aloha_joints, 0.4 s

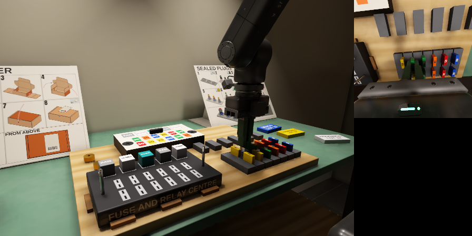R joints -9 36 111 0 33 10, 434 -10 72, 0 0 -100, -2 -100 0, 8. Torso joints 466. Camera 71 415 270, 83 -50 -25, -51 -86 0
[-0.149, 0.625, 1.936, -0.005, 0.583, 0.178, 0.07, 0.466]

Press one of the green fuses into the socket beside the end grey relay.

[-0.335, 0.535, 1.902, -0.004, 0.708, 0.362, 0.00, 0.466]
